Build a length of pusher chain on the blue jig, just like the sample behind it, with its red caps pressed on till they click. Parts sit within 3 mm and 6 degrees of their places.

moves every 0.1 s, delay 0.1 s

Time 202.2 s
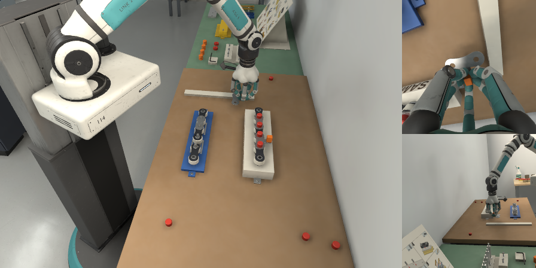C543 R539676492500600500598500519012t500485647i513497646m508510646r491512647l487496646e477539458

R469491456499501500500i481502488
R469491457
R469492457500501501500
R470492456
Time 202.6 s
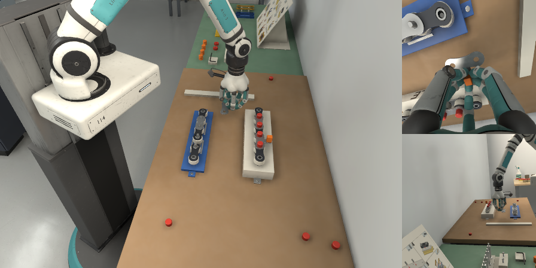C543 R525672470500600500598500517012t500486647i512497646m508510646r491512647l487496646e469525446

R470491456499501500500
R469491456499501500500i481501488m486489489
R469493456
R470494456500501500500
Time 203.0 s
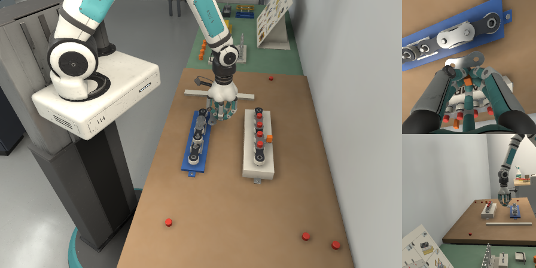C543 R514669453500600500599500516012t500486647i512497646m508510646r491512647l487496646e464519438

R472496460m486490490l521506485
R475498465499501501500
R482503476
R490507486
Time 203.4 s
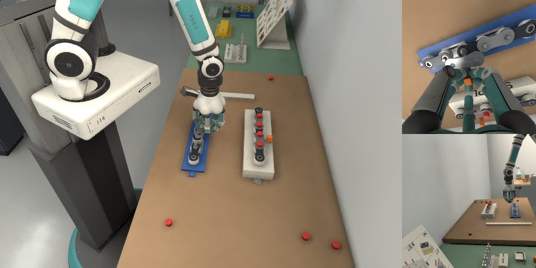C543 R501668434499600500599501515012t500486647i512497646m508510645r491512647l487495646e458513428

R495506494t500516490i481500489l522507485
hold
hold
hold
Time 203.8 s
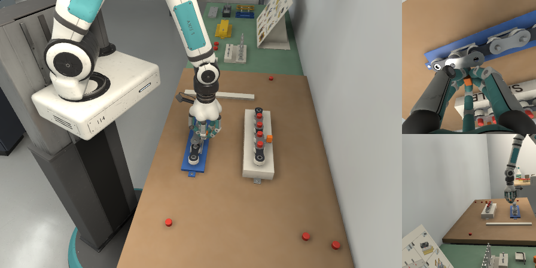C543 R500670432499600500599501515012t500486647i512497646m508510645r491512647l487496646e460514428

R499500499500500499500m486491491r513480485
R499503499500499499500
R499505499500498499500
R499505500
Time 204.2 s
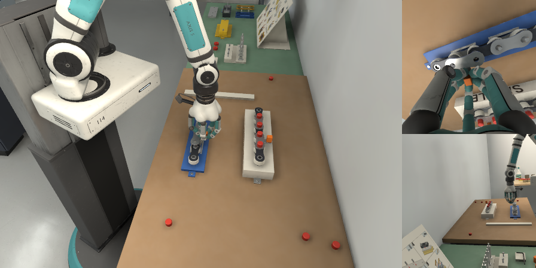C543 R500672432500600500599500516012t500486647i512497646m508510646r491512647l487496646e461515428

R499504500i482499489
R499504500
R499505499
R498505499
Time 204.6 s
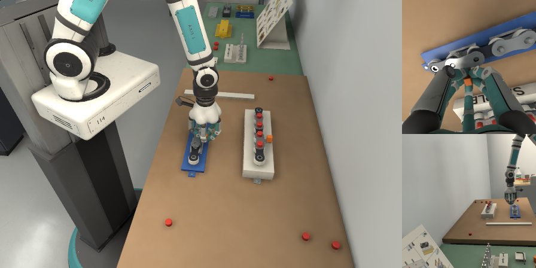C543 R500674432500600499599500516012t500486647i512497646m508510646r491512647l487496646e462516428

R499504500
R499504500i482498490m486492492
hold
R498500499
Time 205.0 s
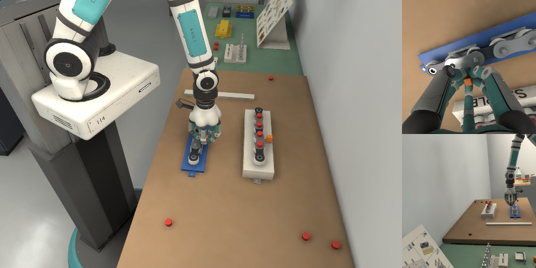C543 R500676432500600500599500516012t500486647i512497646m508510646r491512647l487496646e465518428

hold
hold
R499499500501500500500t500512493i486499493m491493494r510484489l518505489
Rt500504498i495499498m496498498r504494497l506502497
Rt500499500i501500500m500501500r500501500l499500500
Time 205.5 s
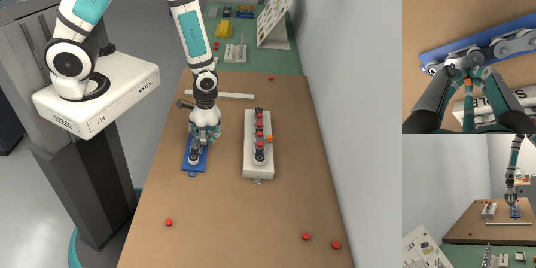C543 R500676432500600500599500516013t500485647i513497646m508510646r491512647l487495646e465518428

Rm500501500
Rr500500499
Rt500500499i500499499m500501499r500500499l500500499
Rt500497499i502498499m501503499r498502499l498499499
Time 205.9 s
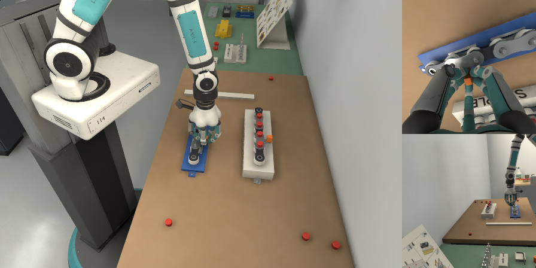C543 R500676432500600500599500516016t500483647i514497647m509511646r490514647l485495647e465518428

Rt500496499i504498499m502504499r497503499l496499499
Rt500497500i504498500m502503500
R499497499r499501501
R499487499m501501501r501500501l499500501
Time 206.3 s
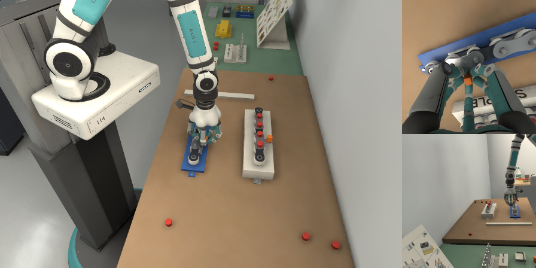C543 R500676432500600500599500516023t500480646i517495645m511514645r487516646l482494646e465518428

R499477498t500498500i503499501m502503501r499502500l497499501
R504476493500501500500t500497500i504498501m503504501l497499501
R511482485500502501500l497499500
R520491473500504501500i502499500
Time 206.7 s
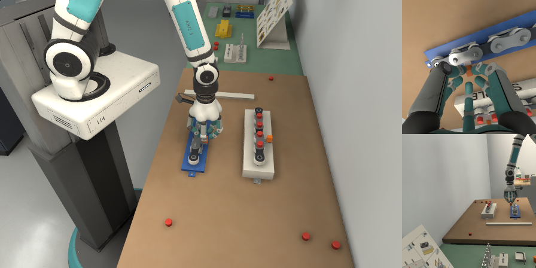C543 R501668430500600500599500515029t500477646i521493647m513518646r487518646l479493647e458513426

R527498464500507500500
R531502459500507500500
R532503458500507500500
R531504458499508500500
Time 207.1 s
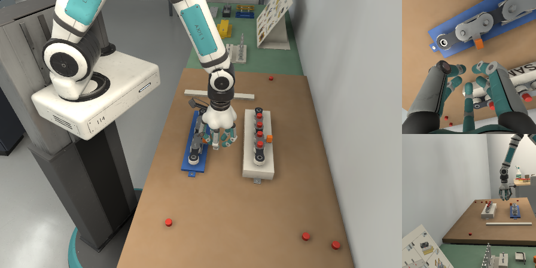C543 R512667417499600501600501508031t500477646i522493646m514519647r486519646l478493647e462516419

R531504459499507499500
R531504459499507499500
R531504459499507500500
R531504459499507500500
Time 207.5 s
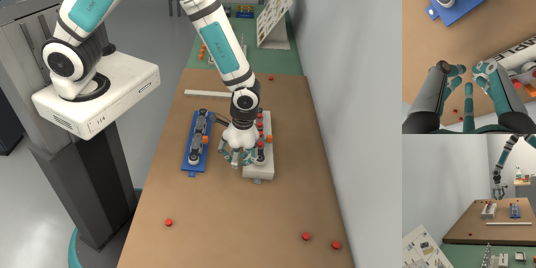C543 R527669399499600501600501497031t500477646i522493646m514519647r486519646l478493647e470523410

R531504459500508499500
R531504458500508499500
R531504458499507499500
R531504459499507499500
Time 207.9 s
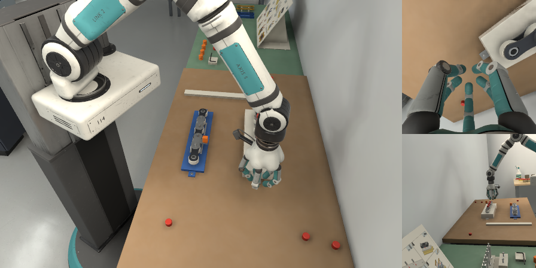C543 R543672379499600501599501484031t500477646i522493646m514519647r486519646l478493647e479535399

R531504459500507500500
R531504459500507500500
R531504459499507499500
R529503462499507499500
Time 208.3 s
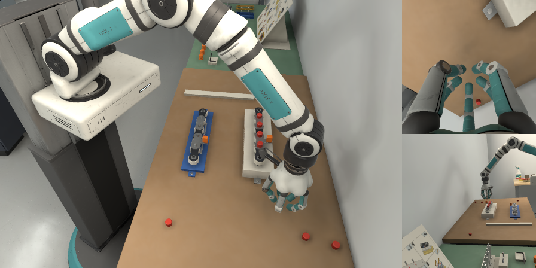C543 R556674363499600501597501475031t500477646i522493646m514519647r486519646l478493647e484546393

R526503466499506499500
R519502474500505499500
R512501482500503499500
R505499491
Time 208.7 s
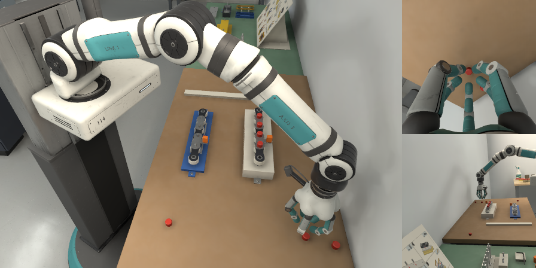C543 R568676348499600501594501465031t500477646i522493646m514519647r486519646l478493647e489563386

hold
R499499500
hold
R499501500
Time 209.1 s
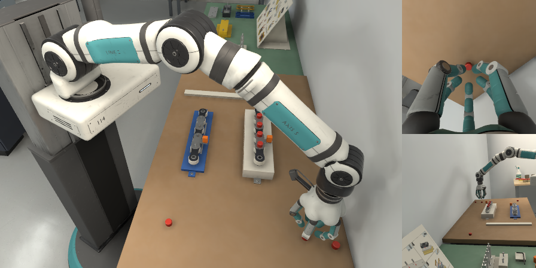C543 R569676346500600501594500465031t500477646i522493646m514519647r486519646l478493647e489564385

R499507500499501500500
R498515500
R498520500
R498521500
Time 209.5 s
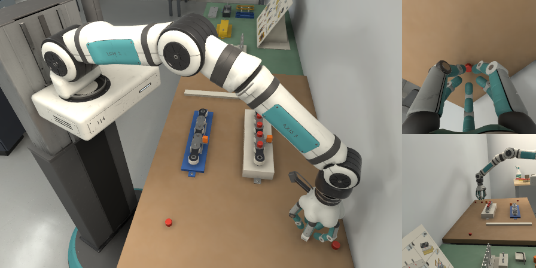C543 R569679346499600500593500464031t500477646i522493646m514519647r486519646l478493647e489566385

R498518500
R498512500
R498505500
hold
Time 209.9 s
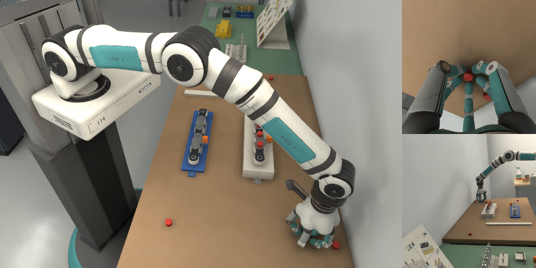C543 R569687346499600500593500464031t500477646i522493646m514519647r486519646l478493647e491571385

Rt500501500i499501500m499498500r501499500l501500500
Rt500505500i496502500m497496500r503496500l505501500
Rm497496500
Rt500505500i495501500m497496500r503496500l505502500
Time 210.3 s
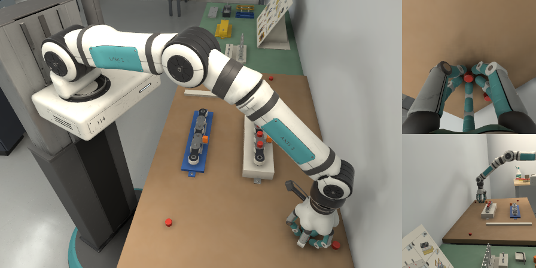C543 R569688346500600500593500464024t500481647i520494647m512516647r488516647l481493647e491572385

Rt500505500i495501500m496496500r503496500l505502500
Rt500505500i495501500m496496500r503496500l505502500
Rt500501500i495502500m496495500r503496500l505502500
Rt500499499m500499499r500500499l501500499
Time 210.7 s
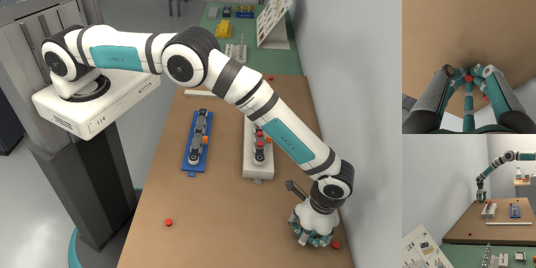C543 R569688346500600500593500464017t500484647i516495647m510513648r490514648l484495648e491572385

Rt500505497i494502496m495494495r505494496l507502496
Rt500510495i489504492m492489492r508490492l513504492
Rt500513494i485505490m490486490r511486490l517506490
hold
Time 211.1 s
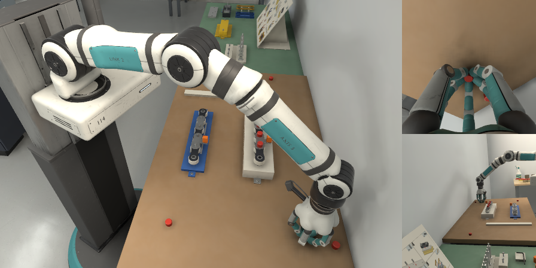C543 R569688346500600500593500464015t500485646i514496646m509512647r490513647l485495647e491572385

Ri486504492m490487491
Rm489487491l516504491
hold
R498498500
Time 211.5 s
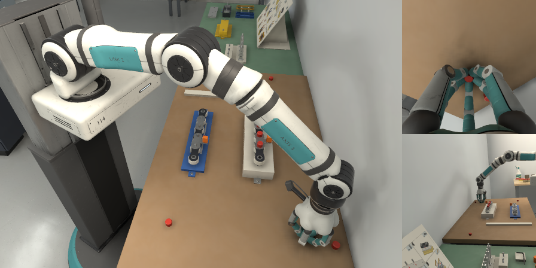C543 R569688346500600500593500464014t500485646i514495646m509512647r491513647l485496647e491572385

R496491504
R491483511
R483481523500501499500
R475485534
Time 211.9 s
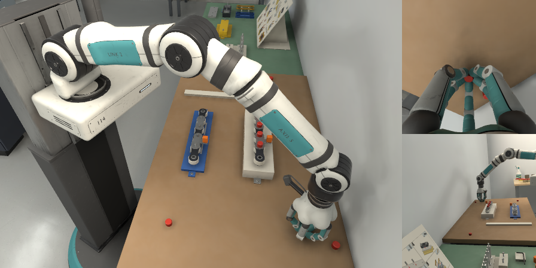C543 R567683350500600500593500464014t500485646i514495646m509512647r491513647l485495647e490566386

R471488541501501500500
R470489543501501501500
R470488543500501501500
R470488542500502500500
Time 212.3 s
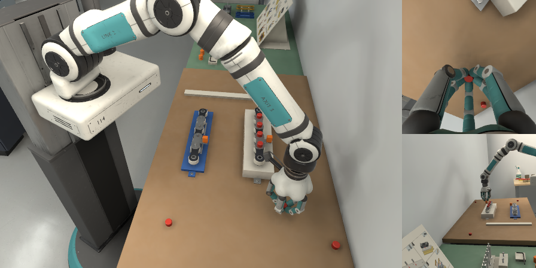C543 R553678370500600500593500462014t500485646i514495646m509512647r491513647l485495647e484544396

R469488542
R469488542501501501500m488488490r509486491
R470488543501501501500
R470489543
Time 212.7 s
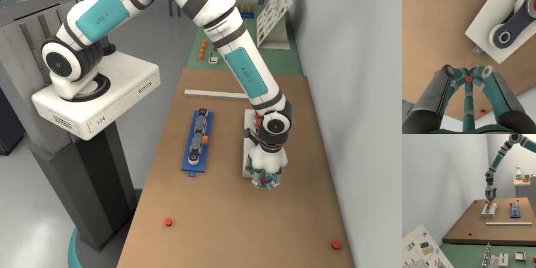C543 R541674386500600500592500461014t500485646i514496646m509512647r490512647l485495647e479534403

R469491543500501500500
R469492543500502500500
R469493543
R469495543501501501500i488503493m492487492r512488491l517506490
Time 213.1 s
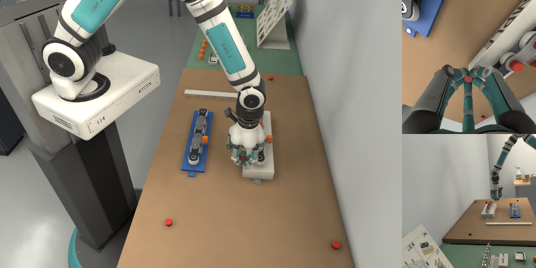C543 R526670407501600499591499459015t500485646i513496646m507513646r489512647l485494647e470522415

R469494543
R469493543501501500500
R469493543501501500500
R469495543i487502493m490487491
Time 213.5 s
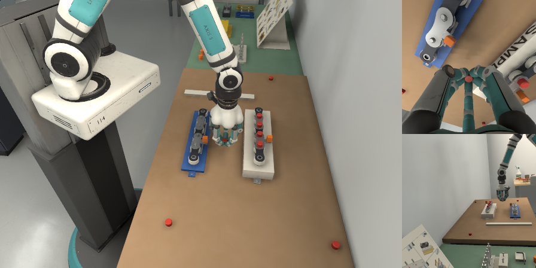C543 R513667426500600500590500457015t500485646i514496646m508513647r490512647l485495647e462516425

R470498543501501500500
R470501543501502500500
R471504540
R475508535500501501500
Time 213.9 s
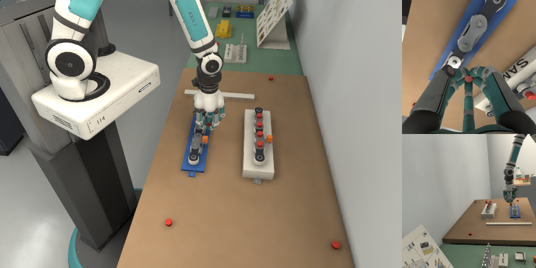C543 R500668445501600500590499455015t500485646i514496646m508513647r490512647l485495647e457513434

R483511523
R490512512
R495508505
hold
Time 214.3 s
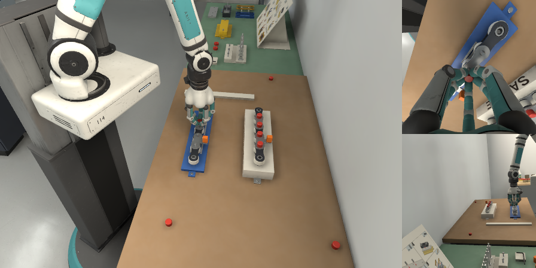C543 R495672451499600499589500455015t500485646i514496646m508512647r490512647l485495647e458515439

hold
R500499499
hold
Rt499511494i487502493r512488491l516506490
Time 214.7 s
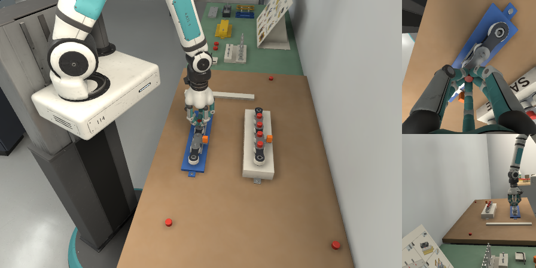C543 R495673452500600500589500455015t500485646i514496646m508512647r490512647l485495647e459515439

R499501499
R498503499501500499500
R498504500
R499504499
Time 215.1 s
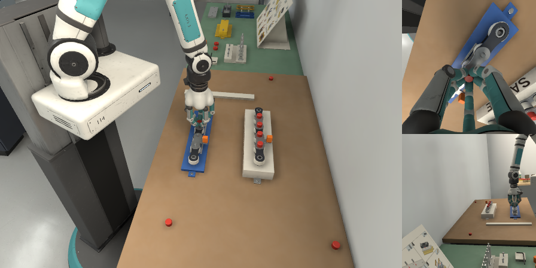C543 R495674452500600500589500455014t500485646i514495646m509512647r491513647l485496647e460516439

R499505499
R499505500
R499505500i487504493r509487491l517504490
R499505499
